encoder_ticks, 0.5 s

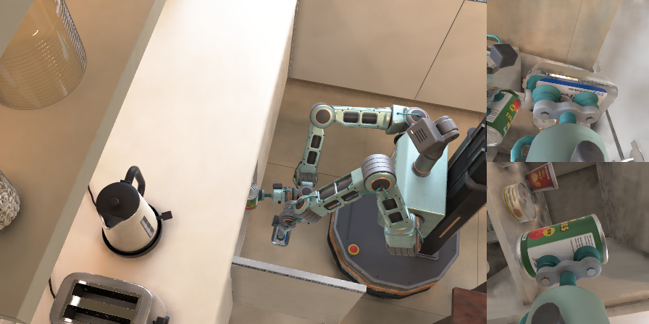R joints 94 -3 51 95 -36 84 4, 610 120 532, 97 23 1, -1 -1 100, 0. L joints 157 -12 -17 119 -22 -30 3, 491 268 592, 15 -1 -99, 0 100 -1, 0. Torso joints 193. Camera 469 954 2368, 11 -46 -88, -97 -23 0
3120,2009,2627,3128,1643,3003,2096,0,3834,1912,1851,3405,1793,1704,2083,0,193

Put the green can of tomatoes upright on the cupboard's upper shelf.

2998,2014,2746,2862,1761,2771,2101,0,3837,1908,1851,3410,1794,1712,2082,0,193
